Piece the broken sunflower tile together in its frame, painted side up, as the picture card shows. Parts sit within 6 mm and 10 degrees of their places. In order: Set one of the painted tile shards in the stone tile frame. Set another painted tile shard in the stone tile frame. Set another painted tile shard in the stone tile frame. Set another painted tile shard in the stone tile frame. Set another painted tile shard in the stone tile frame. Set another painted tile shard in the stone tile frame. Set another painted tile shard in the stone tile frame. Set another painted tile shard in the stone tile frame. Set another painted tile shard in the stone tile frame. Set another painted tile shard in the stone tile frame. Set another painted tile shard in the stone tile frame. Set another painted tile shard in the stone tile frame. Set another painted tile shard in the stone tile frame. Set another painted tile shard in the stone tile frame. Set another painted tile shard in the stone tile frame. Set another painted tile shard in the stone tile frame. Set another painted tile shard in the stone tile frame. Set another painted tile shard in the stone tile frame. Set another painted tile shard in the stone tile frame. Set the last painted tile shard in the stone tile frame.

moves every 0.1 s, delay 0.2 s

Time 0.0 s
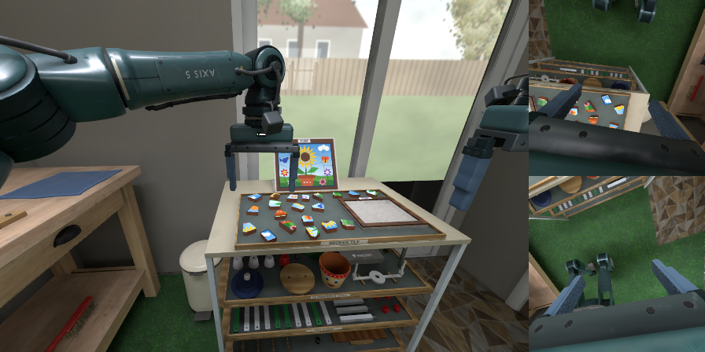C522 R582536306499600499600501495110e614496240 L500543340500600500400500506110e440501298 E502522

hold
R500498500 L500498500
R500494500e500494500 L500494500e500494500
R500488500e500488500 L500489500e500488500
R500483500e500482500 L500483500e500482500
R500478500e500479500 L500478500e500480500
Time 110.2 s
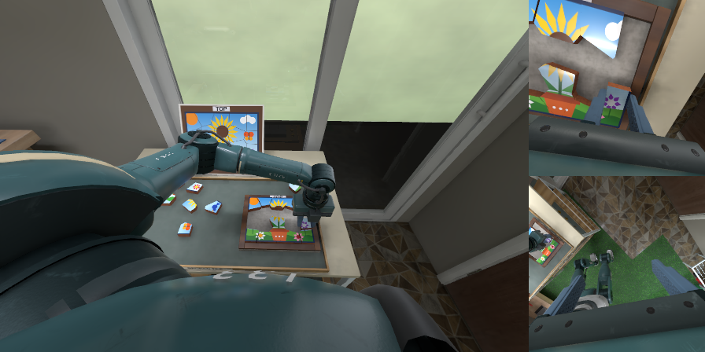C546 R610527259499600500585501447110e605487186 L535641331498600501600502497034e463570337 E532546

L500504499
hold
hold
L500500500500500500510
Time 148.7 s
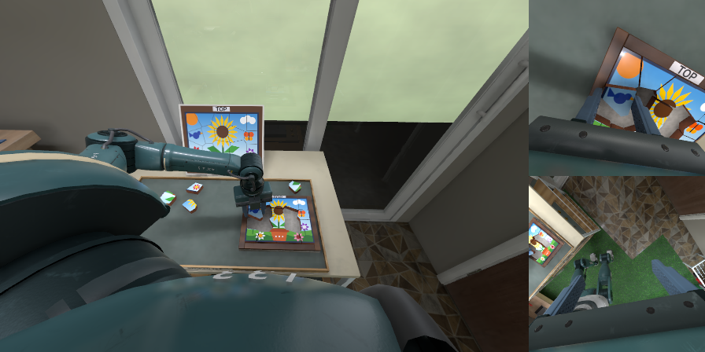C546 R610527259499600500585501447110e605487185 L492641342500600501598499518048e421566330 E532546

hold
hold
hold
L500501500500500500510
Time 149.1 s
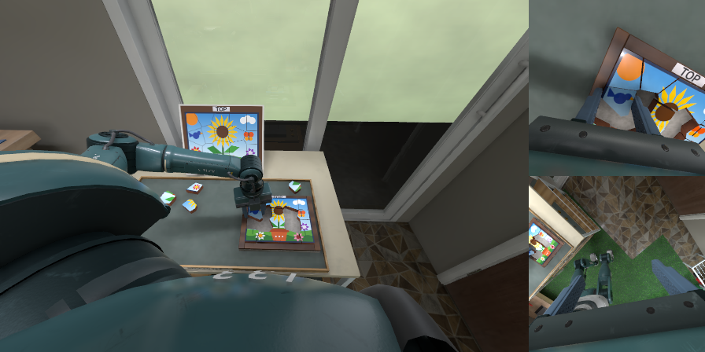C546 R610527259499600500585501447110e605487185 L492642342501600501598499518048e421566330 E532546

L500501500500500500506
L500500500
hold
hold
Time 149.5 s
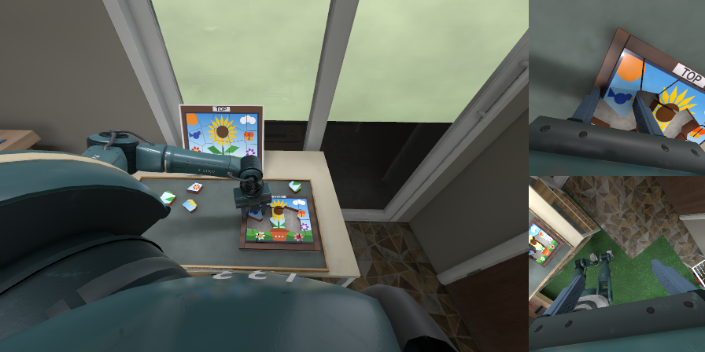C546 R610527259499600500585501447110e605487185 L492643342501600501598499518054e421566330 E532546

hold
L500491500
L499483501500499500500
L496480503500497500500
L489483506500494500497
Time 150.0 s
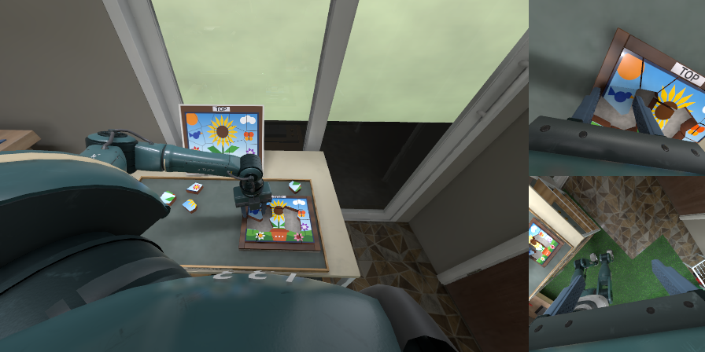C546 R610527259499600500585501447110e605487185 L492639342501600501598499519054e420565330 E532546

L480490511500490500500
L468497517500484500500
L456500524499478500500
L447500529499473500500
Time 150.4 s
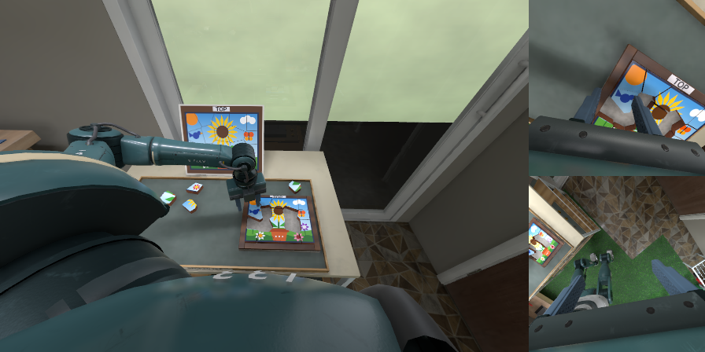C546 R610527259499600500585501447110e605487185 L484635347501600502595499533051e413560328 E532546

L443500531500471500500
L442500531500471500500
L442500531500471500500
L443501530500471500500
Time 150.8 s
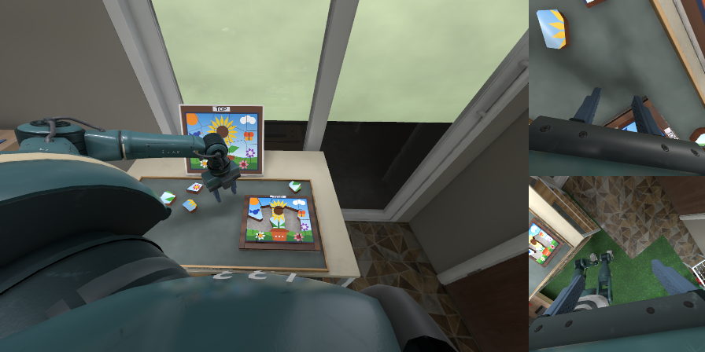C546 R610527259499600500585501447110e605487185 L461635359501600501574499567051e402553321 E532546

L450504526500475500500
L459507522500479500500
L470508516500485500500
L479508511500490500500
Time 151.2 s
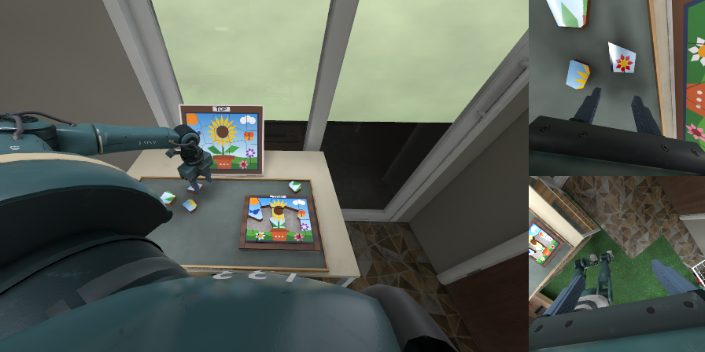C546 R610527259499600500585501447110e605487185 L440636370501600501545499589051e397549317 E532546

L488505507500494500500
L494503503500497500500
L498502501
hold
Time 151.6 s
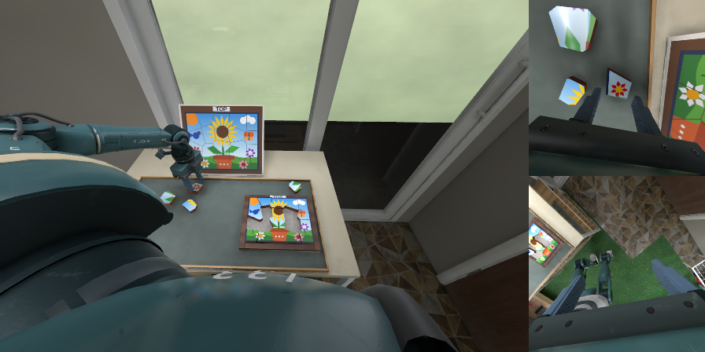C546 R610527259499600500585501447110e605487185 L434638374501600501535499594051e397550317 E532546

hold
hold
L500507500
L499514500499499501500
L499516500e507505507
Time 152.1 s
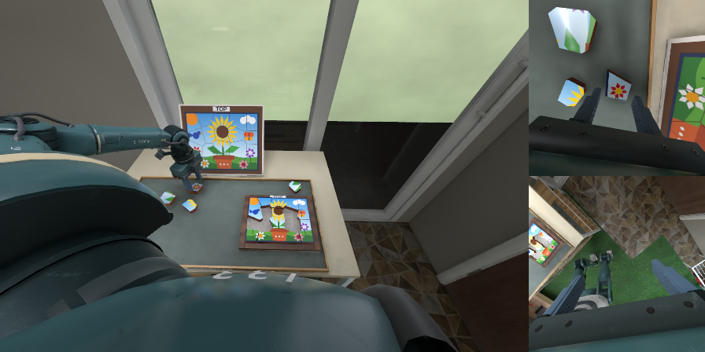C546 R610527259499600500585501447110e605487185 L434639374501600501535499594051e398550317 E532546

L500513501
L501508500
hold
L499501500
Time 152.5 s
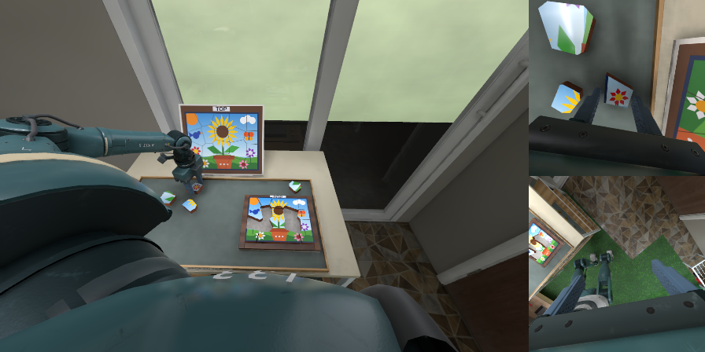C546 R610527259499600500585501447110e605487185 L434645374500600500534500594051e400552319 E532546

hold
L500500500500500500484
hold
hold
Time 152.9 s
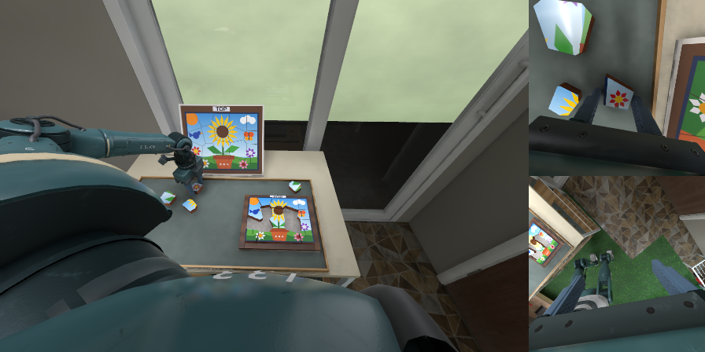C546 R610527259499600500585501447110e605487185 L434645374500600500534500594051e400552319 E532546

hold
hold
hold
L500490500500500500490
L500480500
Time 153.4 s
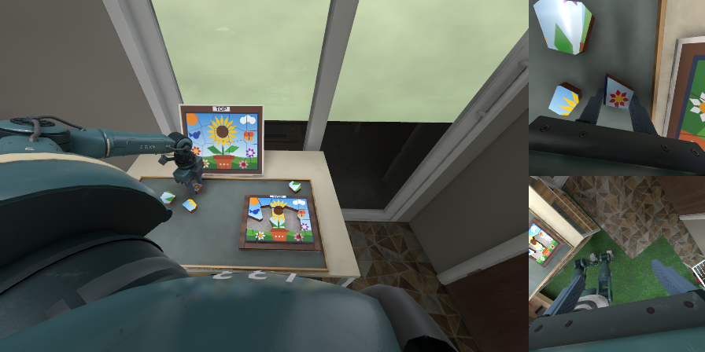C546 R610527259499600500585501447110e605487185 L434645374500600500534500594041e400552319 E532546

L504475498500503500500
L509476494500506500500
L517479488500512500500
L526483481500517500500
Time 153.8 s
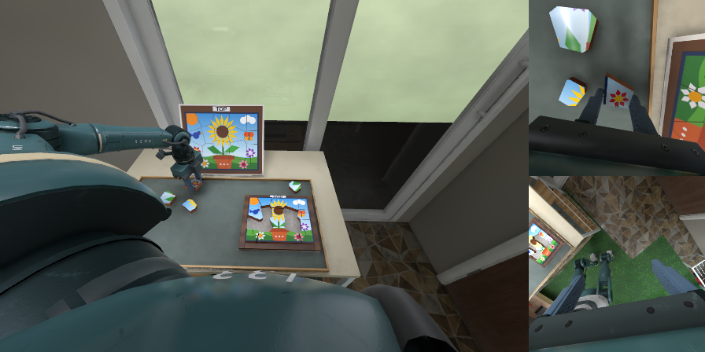C546 R610527259499600500585501447110e605487185 L435636373500600500538500593043e397548317 E532546

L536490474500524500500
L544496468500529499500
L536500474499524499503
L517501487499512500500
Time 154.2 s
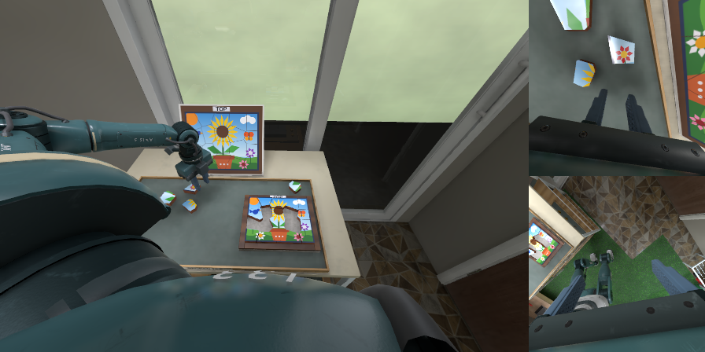C546 R610527259499600500585501447110e605487186 L449631362500600500565500576031e397548317 E532546

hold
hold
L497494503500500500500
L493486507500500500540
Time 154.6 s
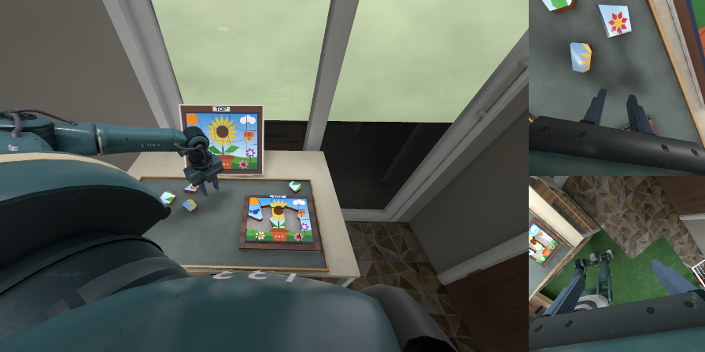C546 R610527259499600500585501447110e605487185 L453632359500600500573500568034e398549318 E532546

L485474513500500500540
L478465517500500500540
L475457521500500500537
L475457521
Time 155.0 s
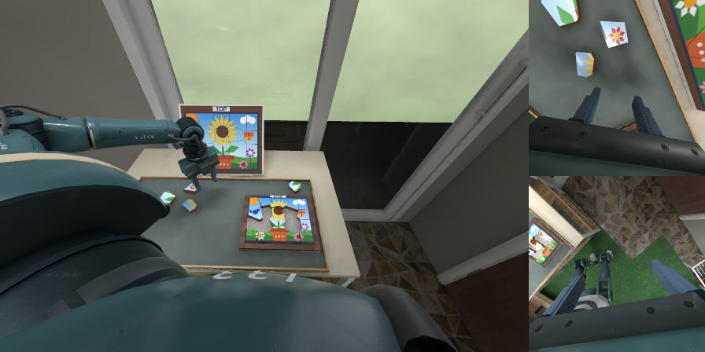C546 R610527259499600500585501447110e605487185 L448622364500600500573500568061e395545315 E532546

L480465517
L485475512
L491485508
L495492505
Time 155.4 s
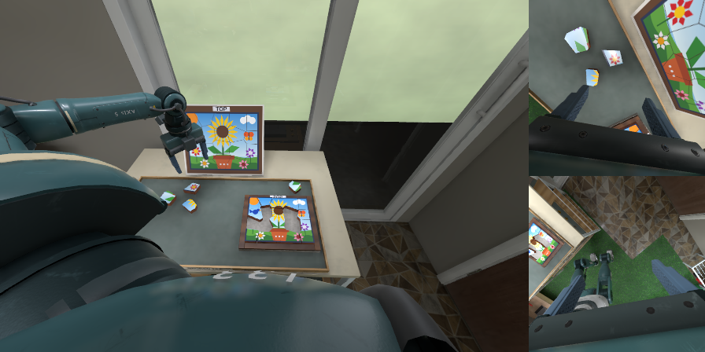C546 R610527259499600500585501447110e605487186 L439607371500600500574500568089e393541313 E532546

hold
L500499500
hold
L500500500
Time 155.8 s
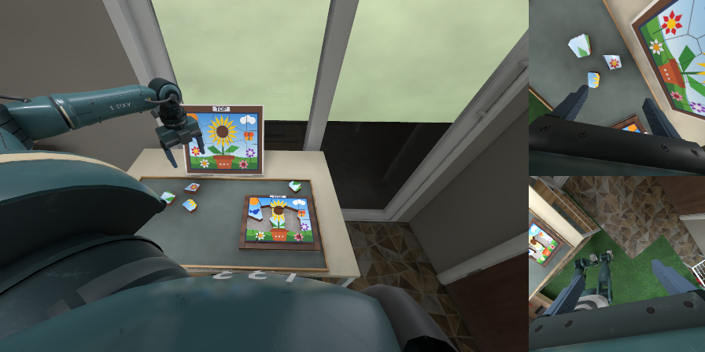C546 R610527259499600500585501447110e605487185 L438605372500600500573500568089e393541313 E532546

L499504500500498500500
L495523501500490500500
L491546502500481500462
L487567504501472500500
L484575504501469500500
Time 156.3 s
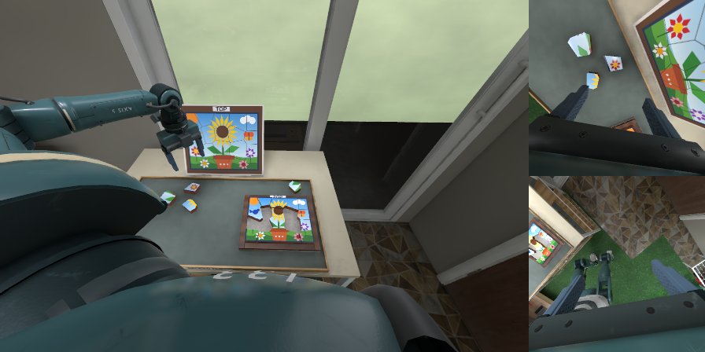C546 R610527259499600500585501447110e605487186 L436614372500600499563500577083e393543314 E532546

L487557502500476499500
L493533501500486499500
L498512501501494500500
L499504500
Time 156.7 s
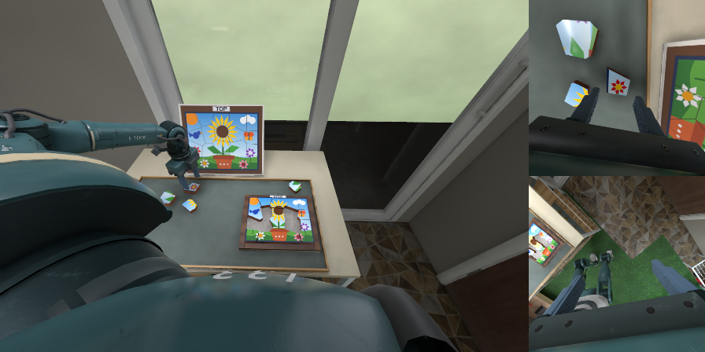C546 R610527259499600500585501447110e605487185 L432637374501600500534500594051e397549316 E532546

hold
L500500500
L500501500
L500507500
L500513500
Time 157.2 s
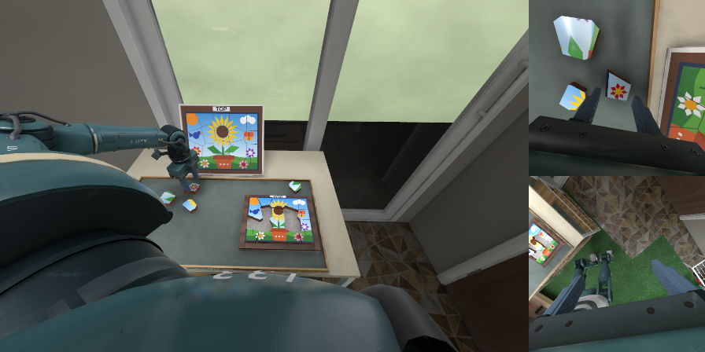C546 R610527259499600500585501447110e605487185 L431639374501600500532499595051e397549317 E532546

L500515500
L500514500
L500509500
hold
